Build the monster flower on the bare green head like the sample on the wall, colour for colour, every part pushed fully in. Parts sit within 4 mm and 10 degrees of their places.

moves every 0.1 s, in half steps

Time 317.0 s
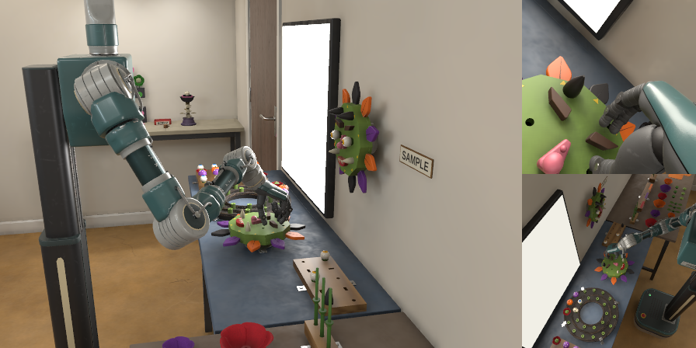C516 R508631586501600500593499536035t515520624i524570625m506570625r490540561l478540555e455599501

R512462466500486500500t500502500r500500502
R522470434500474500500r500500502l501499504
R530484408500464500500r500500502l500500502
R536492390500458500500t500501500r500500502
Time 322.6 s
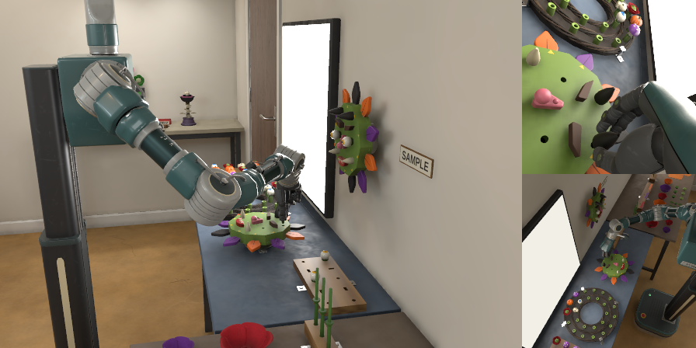C516 R516628587500600499507501600014t515531624i524561625m506560625r490542556l478541551e473582495

R498502502
R500506502500500502500
R498508502
R498506502
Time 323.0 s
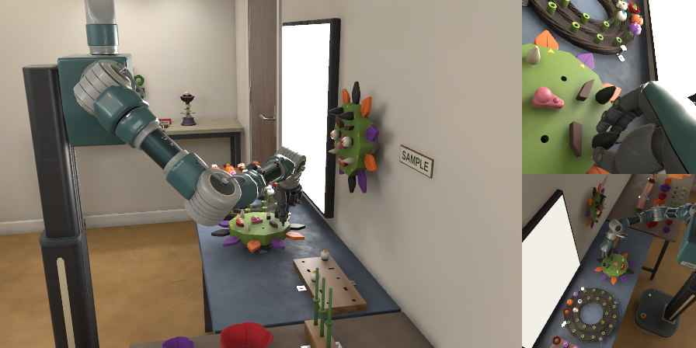C516 R516630587499600499507501600014t515531624i524561625m506560625r490542556l478541551e473582495

R498506502
R498506502
R498508502
R498508500
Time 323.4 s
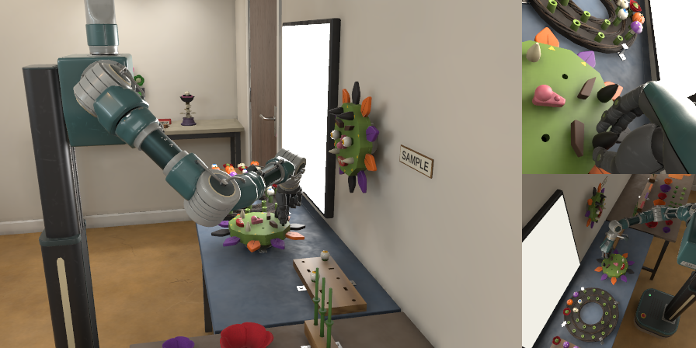C516 R516631587499600499507501600014t515531624i524561625m506560625r490542556l478541551e473583495

R496508500
R496508500
R498508502
R498508502
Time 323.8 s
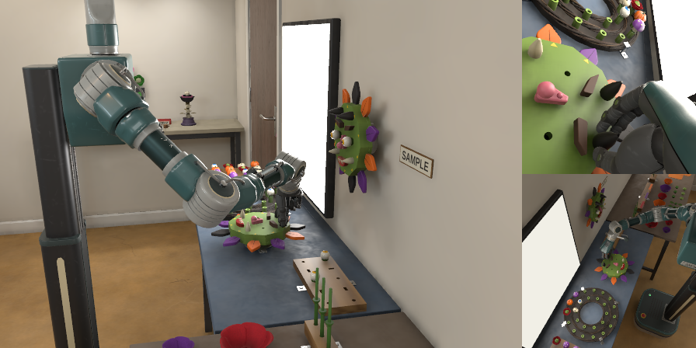C516 R516633587499600499507501600014t515531624i524561625m506561625r490542556l478541551e472583496

hold
hold
Rt500510497i499494498m500496499
R498500502t500503499i500498499m500499499
Rt500499500i500501500m500501500
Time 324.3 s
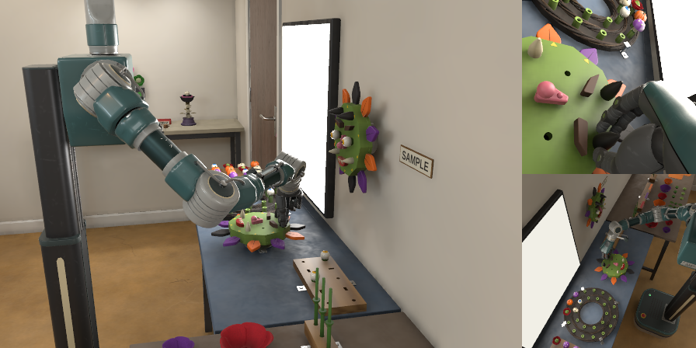C516 R516633587499600499507501600016t515531624i524561625m506561625r490542556l478541551e472583496

Rt500499500i500502500m500501500
Rt500498500i500502500m500502500
Rt500498500i500503500m500503500
Rt500494500i500507500m500507500r500499501l500499501
R498496500t500491500i500511500m500510500r500497503
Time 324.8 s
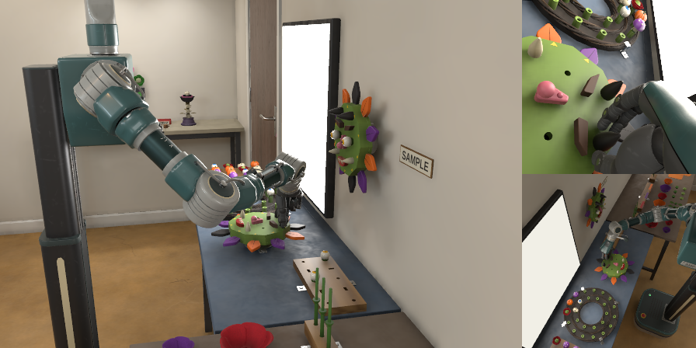C516 R516633587499600499507501600026t515526624i524567625m506567625r490542557l478541551e472583496

R498488500t500493500i500511500r500499506l500499504
R498476502i500505500r500499505
R498460502l501499506
R498450500r500500502
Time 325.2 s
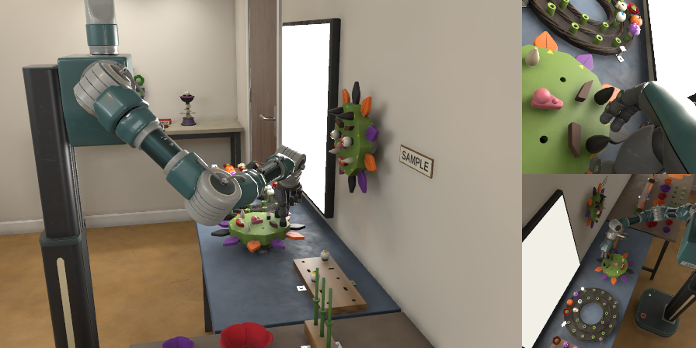C516 R516627587499600499507501600038t515521624i524574625m506573625r490540562l478540556e473582495

R504454492i500499500r500500502l501499504
R516468482r500500502
R536486458m501500500r500500502
R556504436r500500502
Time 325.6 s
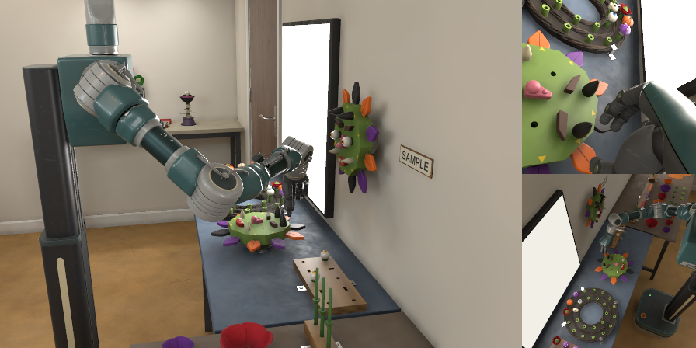C516 R522622580499600499507501600038t515520624i524573625m506573625r491540565l479539559e475579492

R570526418500500498500
R578546410
R576568412
R566578424500500498500
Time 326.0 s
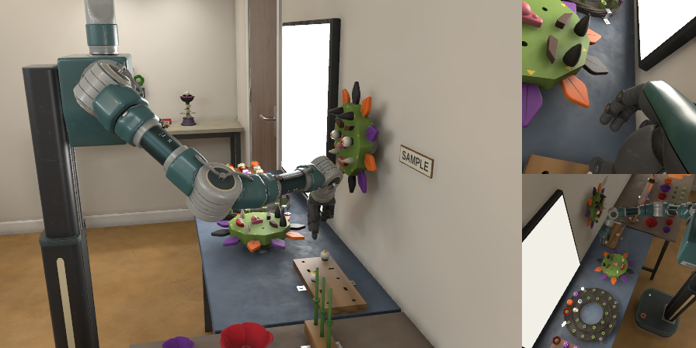C516 R538633561499600499507501600038t515520624i524573625m507573625r491540566l479539559e474577490

R544572446
R524556470
R510530488
R500510498
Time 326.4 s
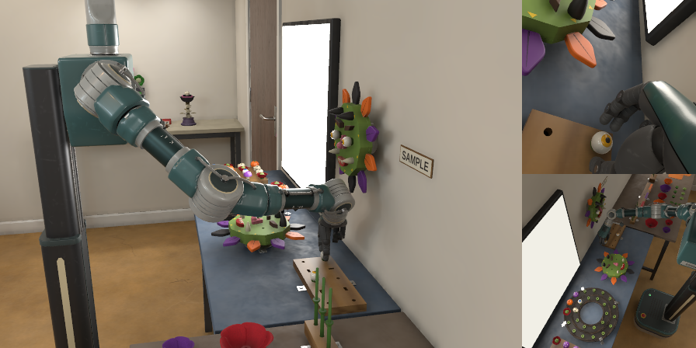C516 R544643555500600500507500600038t515520624i524573625m507573625r491540566l479539559e475579494

R498498500
hold
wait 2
R498502502t500505500i500495500m500495500
R496504502t500511500i500489500m500489500
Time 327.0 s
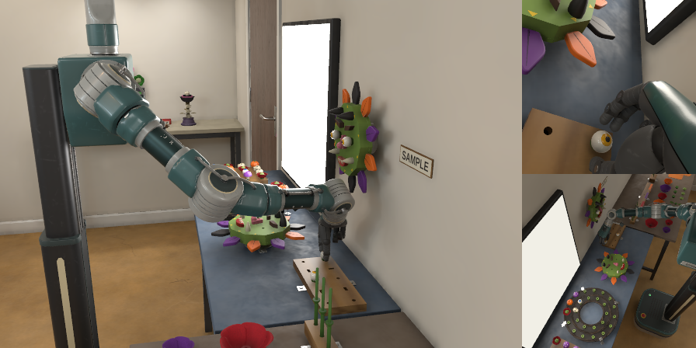C516 R544644555500600499507501600036t515521624i524572625m507572625r491540566l479539559e475579494

Rt500511500i500488500m500489500
Rt500502500i499499500m500499500
Rt501506498i499498499m499498499r500500499l500500499
Rt501512496i499496498m499496497r500500497l500500497
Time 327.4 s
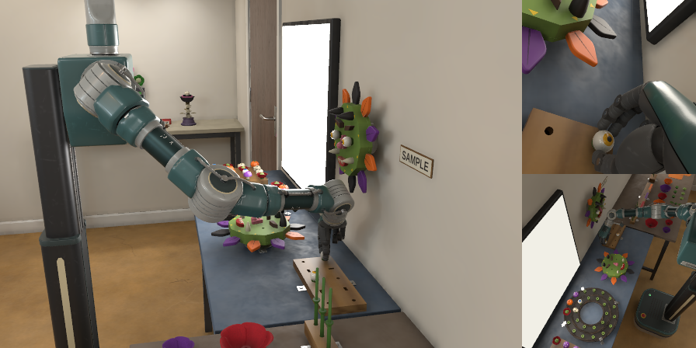C516 R544644555500600499507501600022t515529624i523565625m507565625r491540566l479539559e475580494

R498496500t501514496i499492498m499493498l501500497
R498490500m500493498r500500497
R498480502t501511497r500500497l501501497
R496474504e506488488
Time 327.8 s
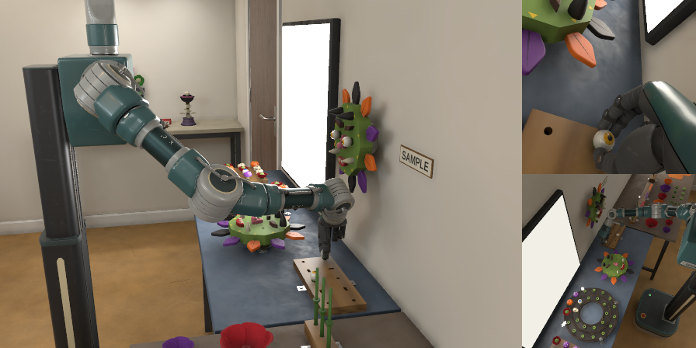C516 R544642555500600499507501600018t515531623i523563625m506564625r491540562l480539556e475579493

R482458512r500500497
R466444522r499500497l500500498
R438434538
R414434552
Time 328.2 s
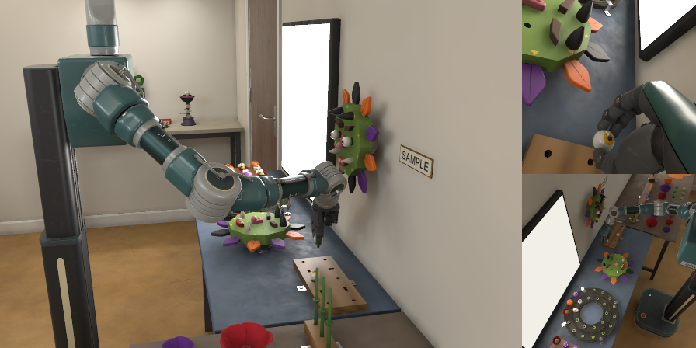C516 R537632560500600499507501600018t515531623i523563625m506564625r490540559l479540553e473577486

R400442562r500501498l500501499
R394456566
R392480568
R396504566r500502499l500501499
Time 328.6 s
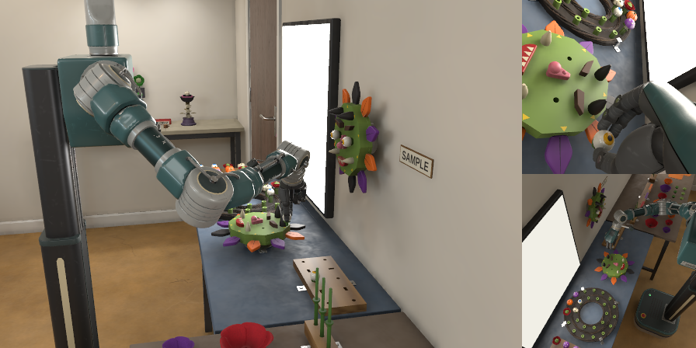C516 R515622573501600499507501600018t515531623i523563625m506564625r490541557l479541552e470578482

R412520556
R434526544
R464518524
hold
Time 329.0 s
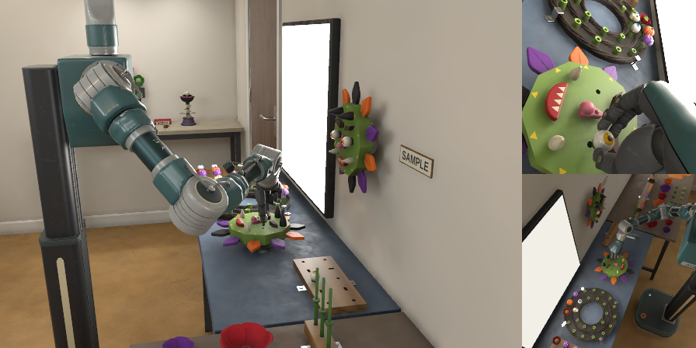C516 R501627582500600499507501600018t515531623i523563625m506564625r490542556l478542551e467583485

R498500502
hold
hold
hold
R498500502502500500500
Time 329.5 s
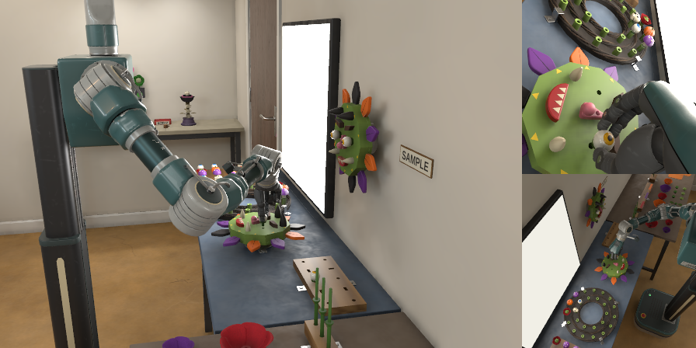C516 R501627582500600499507501600018t515531623i523563625m506564625r490542556l478542551e467583485

R498504502
R498508500502500500500
R498508502
R498506502
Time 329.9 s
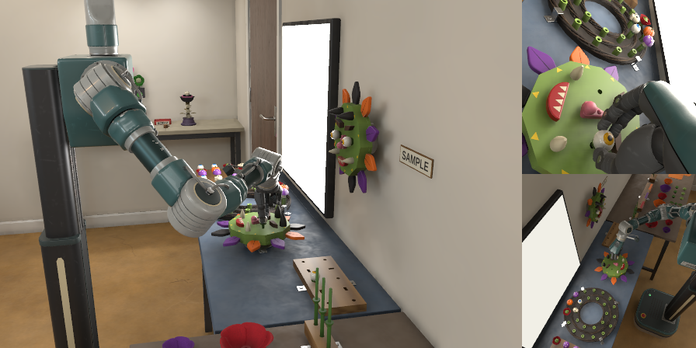C516 R501629582500600501507499600018t515531623i523563625m506564625r490542556l478542551e466584485

R498506502
R498506502
R498506502
R498508500
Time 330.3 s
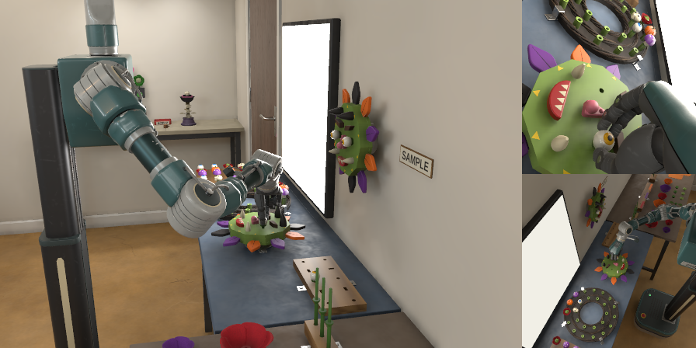C516 R501630582500600501507499600018t515531623i523563625m506564625r490542556l478542551e466584485

R498508500
R498508502
R498508502
R498506502
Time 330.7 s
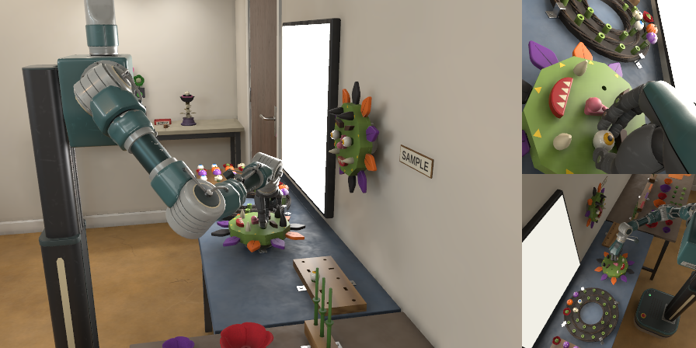C516 R501632582500600501507499600018t515531623i523563625m506563625r490542556l478542551e465585485

Rt500511497r499501499
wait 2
Rt500506499i500497499m500497499
Rt500501500i500501500m500501500r501500500
Rt500499500
R498500500t500499500i500502500m500502500
Rt500498500i500502500m500502500
Rt500498500i500503500m500503500
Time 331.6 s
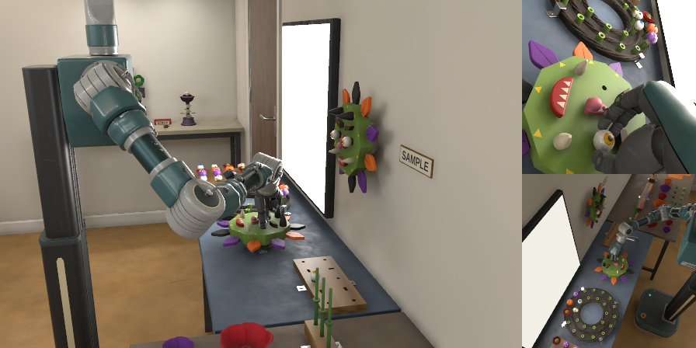C516 R501632582500600501507499600022t515528624i524565625m506566625r491543556l478542551e465585485

Rt500494500i500507500m500506500r500498504l500499503
R496498502m500506500
R496490502t500495500r500497504l500498506
R498480500r499499505
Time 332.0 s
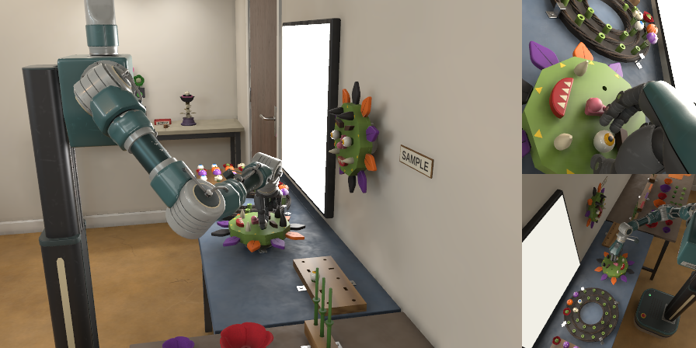C516 R501632582500600501507499600034t515523624i524572625m506572625r491541560l478540554e465585485

R506464488500496500500l500500503
R516456474500492500500r500501503l501500502
R528460450500486500500r500500502
R540472426500480500500r500500502l501499502
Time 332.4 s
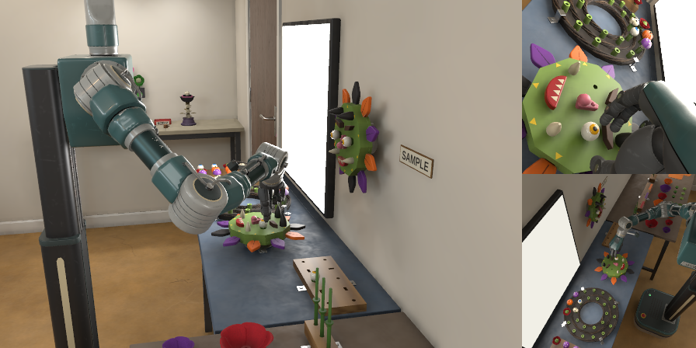C516 R504624576500600501501499600036t515522624i524572625m506572625r490540564l479540558e467580481

R552484410498476500500r500500502
R556494402498474500500
R558504400500472500500
R558516398500472500500
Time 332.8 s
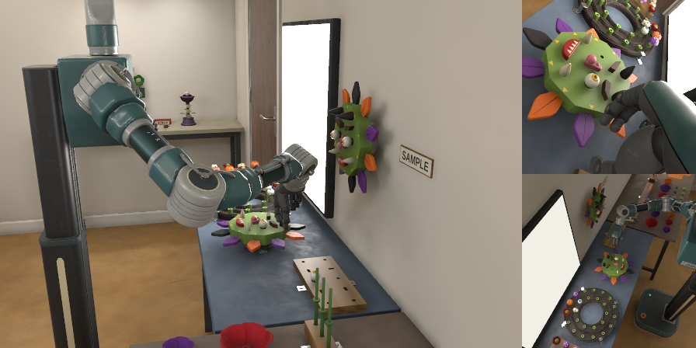C516 R517622555500600501482499598036t515522624i524572625m506572625r490540566l479539560e468573474

R558534398498472498500
R558552402498472498500
R552568412498474498500
R544574424498478498500
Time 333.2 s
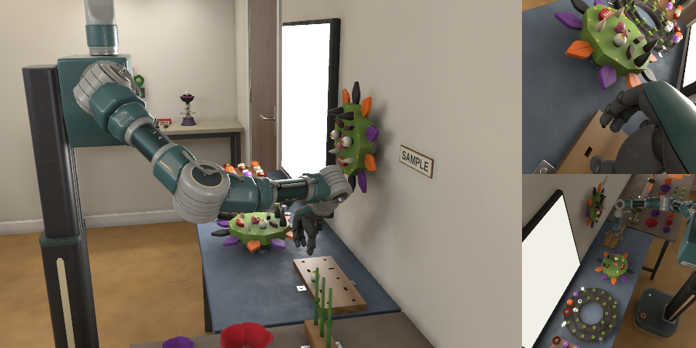C516 R529632534500600501463500593036t515522624i524572625m506572625r490540566l479539560e470573477

R528566448498486500500
R514550470498492500500
R504526488498496498500
R498508496
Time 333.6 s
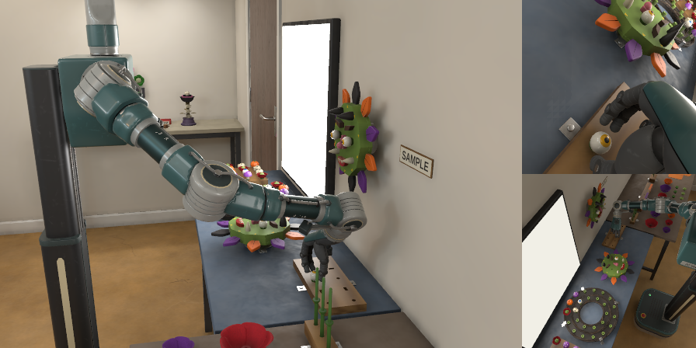C516 R534643526500600500456500590036t515522624i524572625m506572625r490540566l479539560e473574483

hold
hold
R498502502t500502500i500498500m500498500
Rt500507500i500493500m500492500
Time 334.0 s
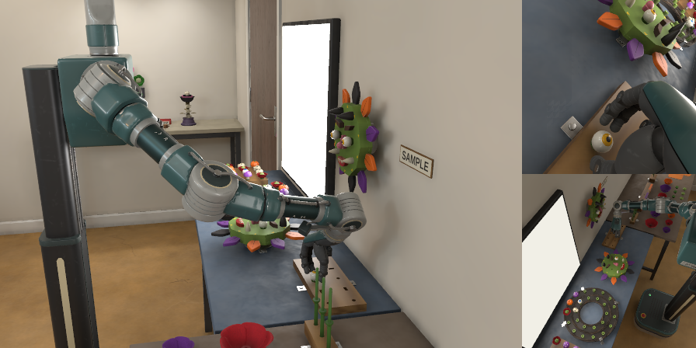C516 R534644526500600500456500590035t515522624i524572625m506572625r490540566l479539560e473574483

R498502502t500511500i500489500m500489500
Rt501503500i500499500m500499500
Rt500499500i500499500m500499500
Rt501501500i500498500m500498500
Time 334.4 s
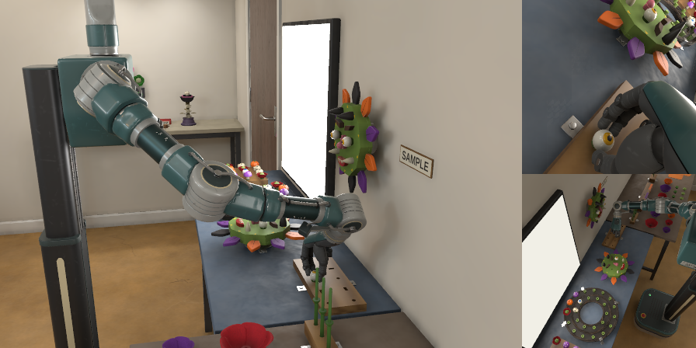C516 R534644526500600500456500590024t515528624i524567625m506566625r490540566l479539560e473575483

R496494502t501508498i499494499m500494499r500500498l500500498
R496488502t501513497i499493499m500493498r500500497
R498480502t501513496i499494498m500494497l501500497e504486494
R496474504t501513496i499493498m500493497r500500497l501501497
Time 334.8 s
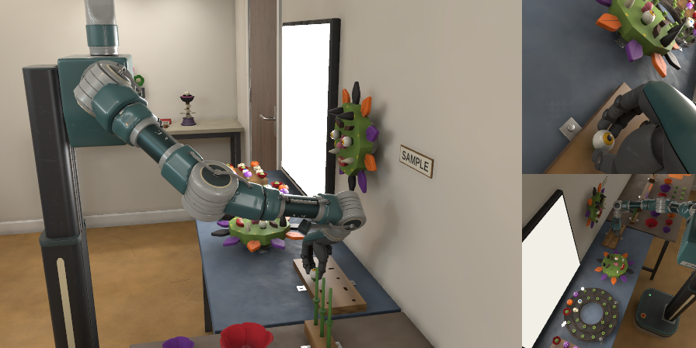C516 R534642526500600500456500590019t515530624i524564625m506563625r490540563l479539557e473573482

R490458516498500500500t501512497r500500497
R480444536l500500498
R468432566r500500497l500500498
R454432592
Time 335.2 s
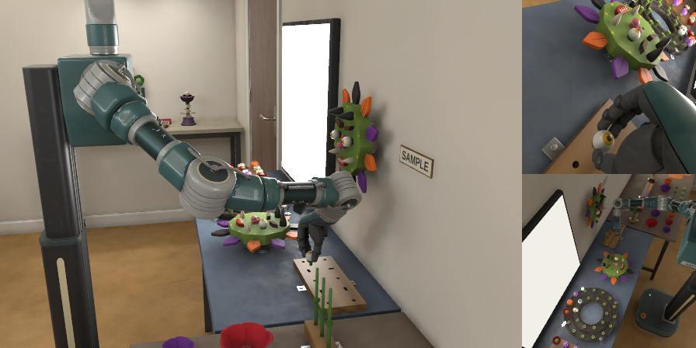C516 R530631533500600499456501590018t515530624i524563625m507563625r490540560l479539555e472571478

R446442608t501513497m499494498r500501497l500501498
R444456614
R444472616e514510530
R444486616r499501499l500501498
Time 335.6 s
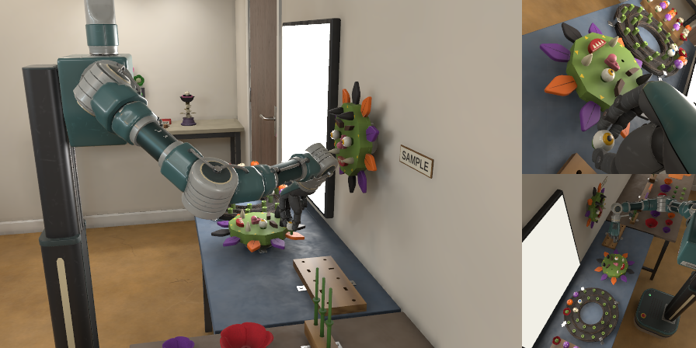C516 R519622557500600499456501590018t515530624i524563625m506563625r491541558l479540553e474572482

R442494616
R440498616
R442498616t500512496r500501499
R444500614
